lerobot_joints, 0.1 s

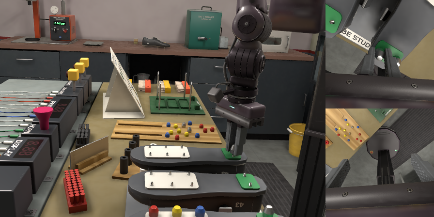R joints 148 11 -101 98 -84 55 174, 376 23 589, 0 0 -100, 0 -100 0, 110. L joints -2 119 -102 109 13 10 154, 17 589 161, 0 0 -100, 92 -38 0, 16. Torso joints 938. Base. Camera -238 1269 487, 54 -78 -32, -81 -58 5
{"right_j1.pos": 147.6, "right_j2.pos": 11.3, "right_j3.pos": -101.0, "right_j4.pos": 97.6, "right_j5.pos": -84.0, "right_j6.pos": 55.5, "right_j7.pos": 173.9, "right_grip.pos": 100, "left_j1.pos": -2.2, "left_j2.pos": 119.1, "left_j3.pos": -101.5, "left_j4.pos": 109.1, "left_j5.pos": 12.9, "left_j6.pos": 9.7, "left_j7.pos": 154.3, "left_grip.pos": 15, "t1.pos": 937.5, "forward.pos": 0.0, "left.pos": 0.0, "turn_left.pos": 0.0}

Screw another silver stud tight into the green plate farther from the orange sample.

{"right_j1.pos": 147.7, "right_j2.pos": 11.4, "right_j3.pos": -101.0, "right_j4.pos": 97.6, "right_j5.pos": -84.0, "right_j6.pos": 55.5, "right_j7.pos": 173.9, "right_grip.pos": 100, "left_j1.pos": -2.0, "left_j2.pos": 118.2, "left_j3.pos": -101.5, "left_j4.pos": 108.6, "left_j5.pos": 12.8, "left_j6.pos": 9.3, "left_j7.pos": 154.4, "left_grip.pos": 0, "t1.pos": 937.5, "forward.pos": 0.0, "left.pos": 0.1, "turn_left.pos": 0.0}
